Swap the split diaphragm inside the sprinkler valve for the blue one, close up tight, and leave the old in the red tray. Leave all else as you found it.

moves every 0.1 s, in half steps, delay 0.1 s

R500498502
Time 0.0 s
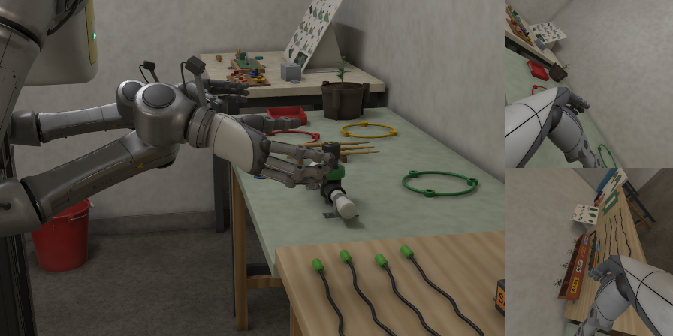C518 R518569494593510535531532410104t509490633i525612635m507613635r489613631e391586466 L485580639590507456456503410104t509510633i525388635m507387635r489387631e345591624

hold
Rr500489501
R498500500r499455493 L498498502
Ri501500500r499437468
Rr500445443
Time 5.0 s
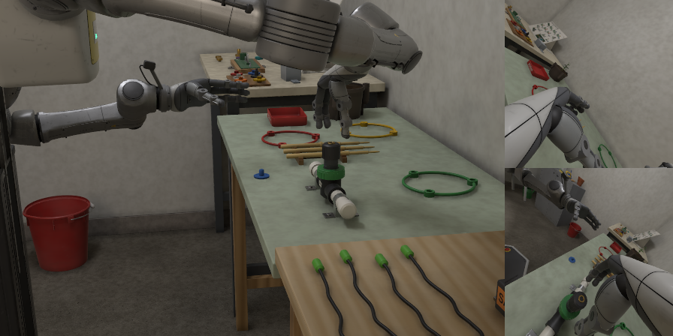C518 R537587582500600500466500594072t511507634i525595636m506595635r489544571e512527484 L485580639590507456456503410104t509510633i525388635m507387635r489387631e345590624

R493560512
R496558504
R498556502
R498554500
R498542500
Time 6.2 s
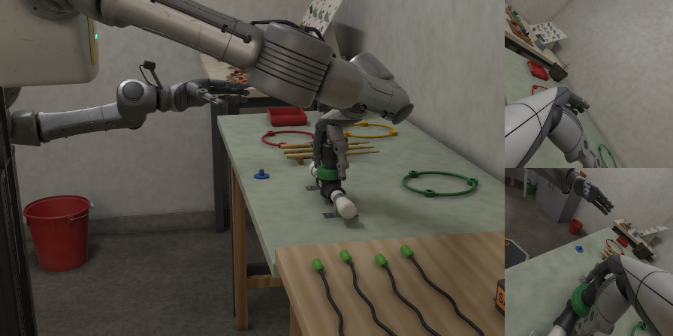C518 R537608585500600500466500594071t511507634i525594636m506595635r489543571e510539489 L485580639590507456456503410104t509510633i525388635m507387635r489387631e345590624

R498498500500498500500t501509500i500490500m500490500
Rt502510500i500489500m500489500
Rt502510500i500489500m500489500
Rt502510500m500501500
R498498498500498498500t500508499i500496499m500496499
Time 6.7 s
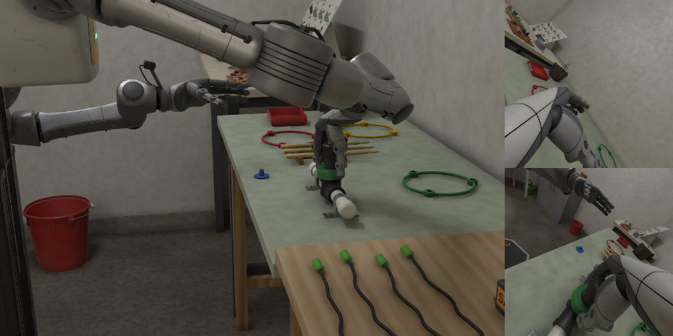C518 R537608585500600500465500594051t513516634i526583636m506584636r489543571e510539489 L485580639590507456456503410104t509510633i525388635m507387635r489387631e345590624

Rt502529493i498486497m500486495r500501498
R498500500500498500500t505546484i497475494m500475492r501500497
R498498500498490500500t506551480i497472492m499473490
R498498500498452500500t506552478i497469491m499470489r500500497
R498498500498412500500t506552478m499471490r500500497
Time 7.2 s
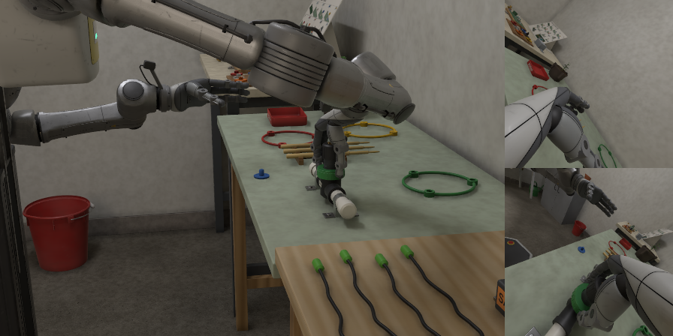C518 R537608584500600500451500587048t513519634i526583635m505584635r490543568e511540493 L485580639590507456456503410104t509510633i525388635m507387635r489387631e345590624

R498498502500394500500t506551478r500500497
R498498502498390500500t506552478r500501497
R496498502498388500500t506552478m501472490r500501497
R496498500498388500500t506552478r500501497
R496498500496388500500t506553478r500501497
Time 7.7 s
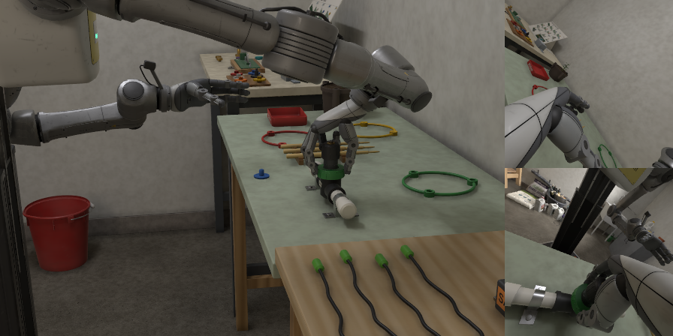C518 R537608585500600501401500514047t513518634i526581635m506583635r489544563e515537516 L485580639590507457456503410104t509510633i525388635m507387635r489387631e345590624

R496498500496388500500t506553478i496472492
R496496500498388500500t506554478r500501499
R496496500498388498500t506554478r500502499
R496496500498388498500t506554478
R496496500498388500500t506554478
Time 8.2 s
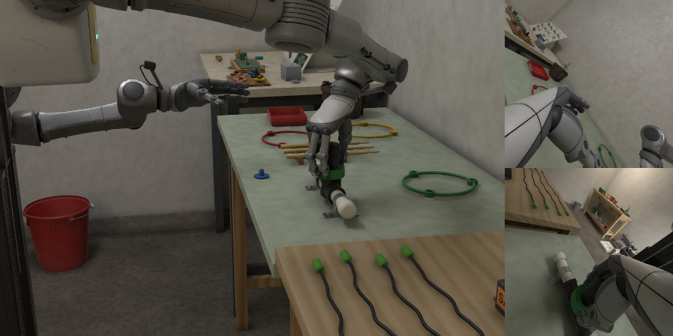C518 R537608585500600501437501422048t513518634i526581635m507582635r489546560e516528537 L485580640590507456456503410104t509510633i525388635m507387635r489387631e344590624

R496496500498388500500t506554478
R496496500498388500500t506554477
R496496498498388500500t506554477
R494496498498388500500t506554477
R496496498500388500500t506553477
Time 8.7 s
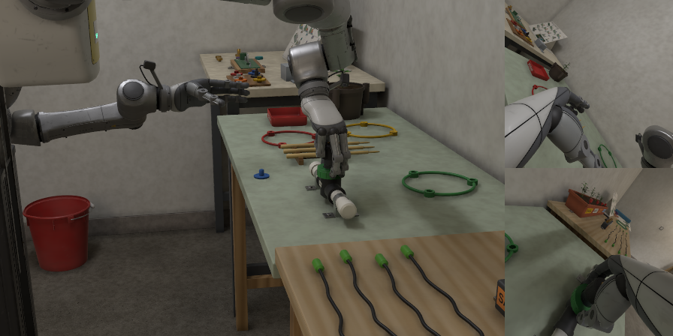C518 R537608585500600500536500407048t513518634i526581636m507583635r489547560e518515538 L485580640590507456456503410104t509510633i525388635m507387635r489387631e344590624

R496496498500388500500t506553477
R496496496500388500500t506553478i496471491
R496496496500390500500t506553478
R496496496500388500500t506553478
R496496496500388500500t506553478
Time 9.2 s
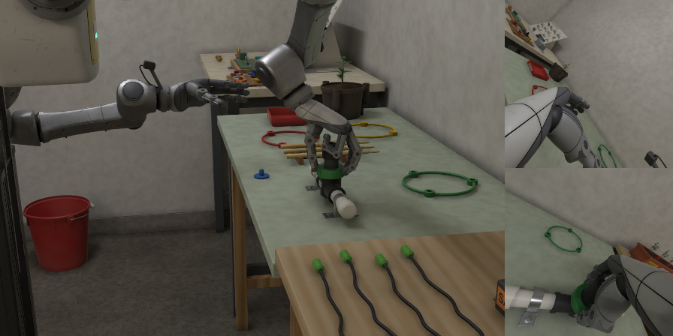C518 R537608585500600500598500483048t513518634i526581636m507583635r489547560e520500528 L485580640590507456456503410104t509510633i525388635m507387635r489387631e344590624

R496496496500388500500t506553478
R496496496502396500500t506553478e496456452
R496496494502434500500t506553478
Rt506553478
Rt506553478
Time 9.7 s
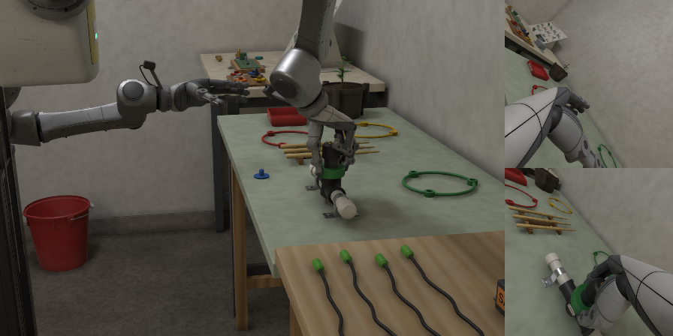C518 R537608585501600499580500559048t513518634i526582636m507583635r489547560e520489516 L485580640590507456456503410104t509510633i525388635m507387635r489387631e345590624

Rt506553478
Rt504541487i497478494m499479493
Rt501515498i499492499m500492499
R498498496t500499500i500501500m501500500
Rm501500500
R498498496500508500500m500501500
R498498498502548500500t500500499i499500500
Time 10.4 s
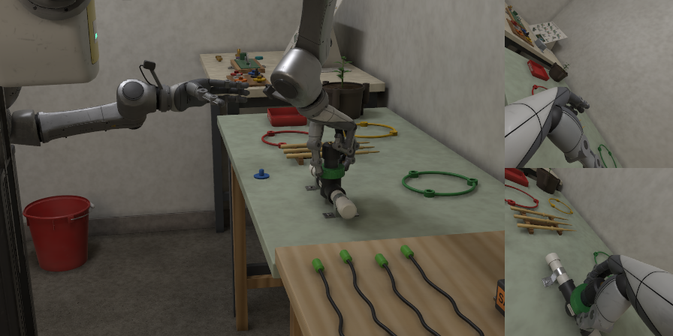C518 R537608585501600499581500559052t513516634i527584636m507585636r489547560e520489515 L485580640590507456456503410104t509510633i525388635m507387635r489387631e345590624

R496498500502588500500t500498500i499502500m499502500e505540530
R496500500500608500500t499495500i499506500m500506500r500499503
R496500502500612500500t499492500i499510500m500509500r500497506
R496498502500612500500t499495500r500497507
R496498500500612500500t500498500i500503500r500498507
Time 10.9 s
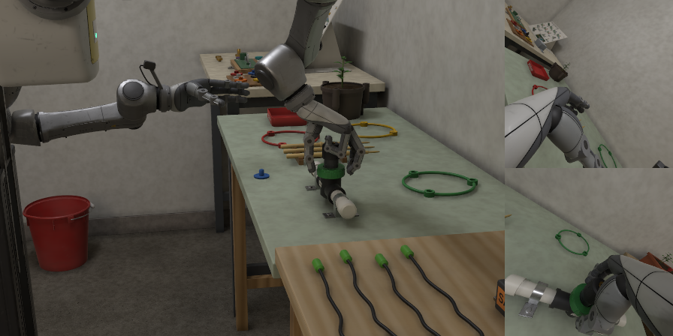C518 R537607585500600500595500468068t512509634i525594636m507593636r489544565e520502527 L485580640590507456456503410104t509510633i525388635m507387635r489387631e345590624

R496500498500612500500t500501500i500498499m500500499r500499505
R498500500500612498500t500502500m500498499
R498500500500612498500i500498500m500497500r500500502
R498500500500612500500
R498500498500610500500
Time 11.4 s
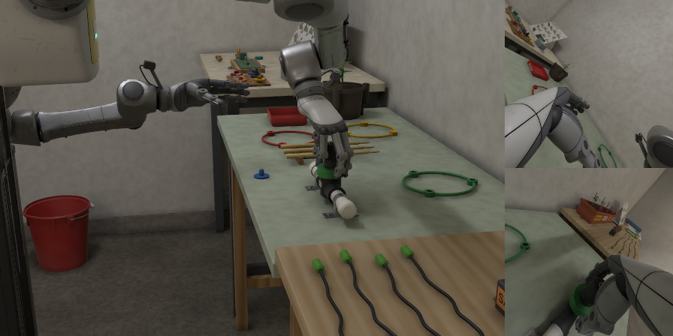C518 R537608585501600500530500405065t512510634i525591635m507592635r489543571e518514536 L485580640590507456456503410104t509510633i525388635m507387635r489387631e345590624

R498500498500610500500
R498498498502610500500
R498498498502610498500
R498500496500610498500
R498500496500608500500
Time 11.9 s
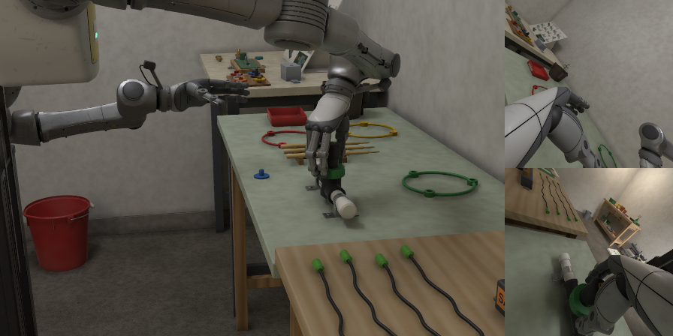C518 R536607585500600499425500434064t512510634i525591636m507591636r489543571e515529537 L485580640590507456456503410104t509510633i525388635m507387635r489387631e344590624

R500500496502610500500
R500500498502610498500
R500500498502610498500
R498500498502610498500
R498498496504610498500
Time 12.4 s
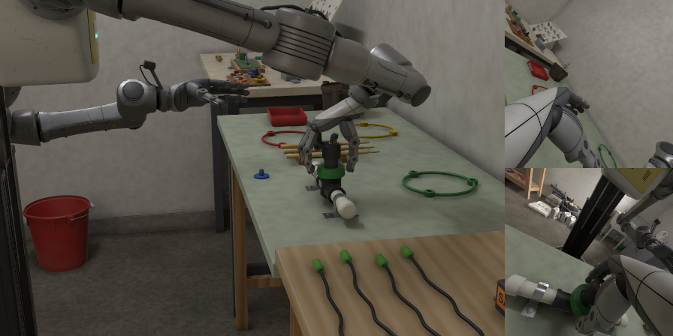C518 R537608585500600498402500521064t512510634i525591636m507591636r489543571e515536522 L485580640590507456456503410104t509510633i525388635m507387635r489387631e344590624

R498498498504612496500
R498498498502612496500
R496496500504604498500
R496496500506564498500
R496496500504522498500
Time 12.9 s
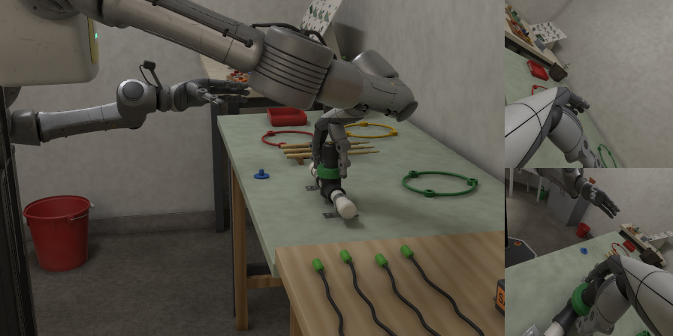C518 R537608584499600499463501593064t512510634i525591636m507591636r489543571e510541492 L485580639590507456456503410104t509510633i525388635m507387635r489387631e344590624

R498498502
hold
Rt500502500i500499500m500498500
Rt501505500i500495500m500494500
R498500500t501508500i500492500m500491500
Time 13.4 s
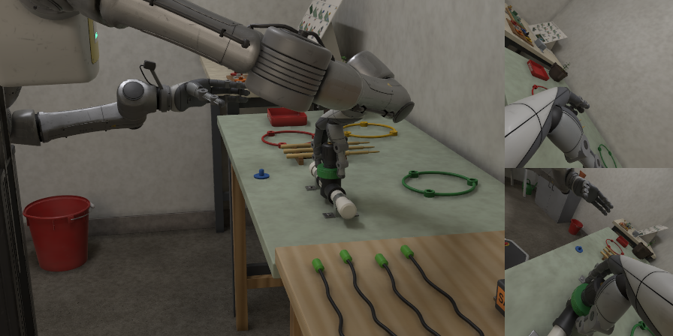C518 R537608585500600500466500594063t512511634i525591636m507590636r489543571e509541489 L485580639590507456456503410104t509510633i525388635m507387635r489387631e345590624

R498500502t502510500i500490500m500489500
R498500504500498500500t502511501i500489500m500499500
Rt499500500i500499500m500499499
R500500500500490500500t501521496i499492498m500490496r500500499
R500500500498452500500t504541488i498482496m499479494r500500497
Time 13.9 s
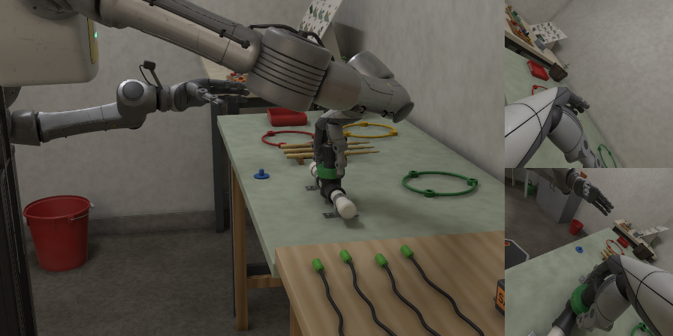C518 R537608585500600500465500594052t513515635i526583636m507584636r489543571e509541490 L485580639590507456456503410104t509510633i525388635m507387635r489387631e345590624

R498498500498412500500t506554478i498473492m499473490
R498498502500392500500t506552479r500500497
R498498504500388500500t506553478i497471492m499471490r500500497
R498498504498388500500t506553478m499471490r500500497
R496498504498388500500t506553478r500500497
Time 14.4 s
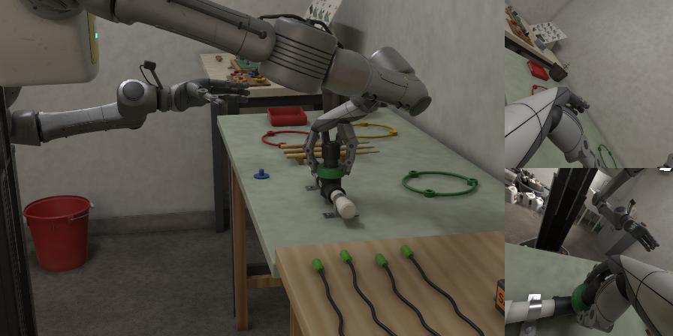C518 R537608585500600501406500535048t513518634i526582635m506583635r489543567e514539510 L485580639590507457456503410104t509510633i525388635m507387635r489387631e345590624

R496498504498388500500t506553478r500501497
R498498504498388500500t507553478r500501497
R496496504496388498500t506553477r500501497
R496496504496388498500t506553477
R496496504498388500500t506553477r500501498
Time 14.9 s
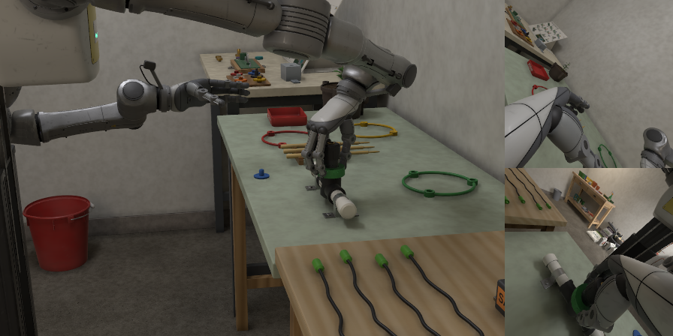C518 R537608585501600500422501438048t513518634i526582635m506583635r489545562e515530535 L485580639590507456456503410104t509510633i525388635m507387635r489387631e344590624

R496496502498386500500t506553478
R494496502498386500500t506553478r500502499
R494496502498388500500t506553478
R496496500498388500500t506553478
R496496500500388500500t506553478
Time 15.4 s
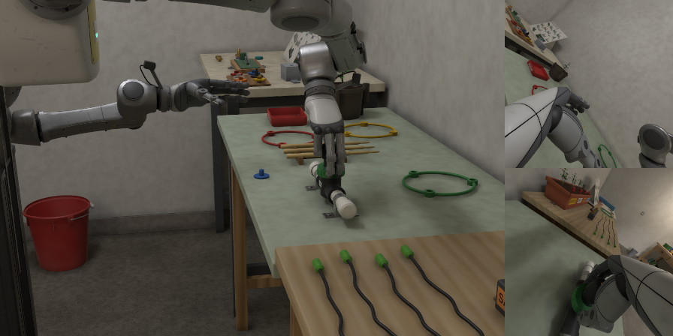C518 R537608585501600500515500401048t513519634i526582635m506583635r489547560e517518539 L485580640590507456456503410104t509510633i525388635m507387635r489387631e344590624

R496496500500388500500t506553478
R496496500498388500500t506553478
R496496498498388500500t506553478
R496496498500388500500t506553478
R498496498500388500500t506553478
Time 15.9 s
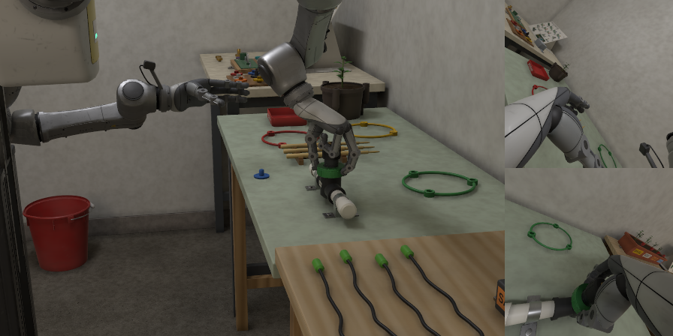C518 R537608585500600500593499463048t513518634i526582635m506583635r489547560e520503531 L485580640590507456456503410104t509510633i525388635m507387635r489387631e344590624

R498496498500388500500t506553478
R498496498500390500500t506553478
R498496498500396500500t506553478e496456454
R498496498502434500500t506553478
R498496498502476500500t506553478
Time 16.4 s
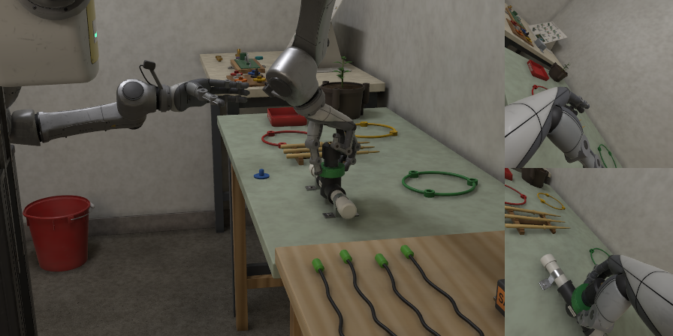C518 R537607585501600499583500556048t513518634i526582635m506583635r489547560e520491516 L485580639590507456456503410104t509510633i525388635m507387635r489387631e344590624

Rt506553478
Rt506553478
Rt503542487i497478495m500478493
Rt501515498i499492499m500492499
Rt500499500i500501500m499500500
Rm500501500
R498498498500510500500i500501500
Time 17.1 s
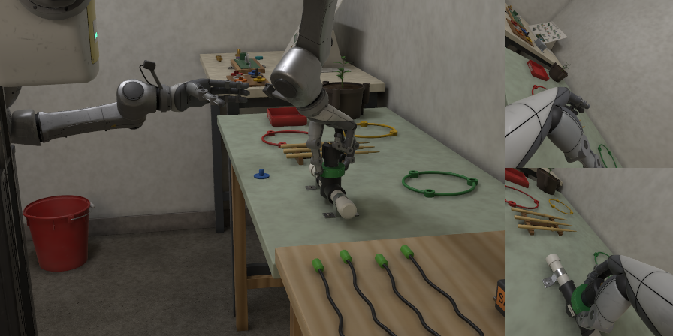C518 R537607585500600500580500560050t513517634i526583636m506584636r489547560e520490515 L485580639590507456456503410104t509510633i525388635m507387635r489387631e344590624

R500498500500548500500t500501500m500501500
R498498500500588500500t500498500i500503500m500502500e504538536
R498500500500608500500t499495499i500507499m500506499r500499503
R498500502500612498500t499492499i500510500m500509500r500499505
R496500502500612498500t499495500i500507500r500499506
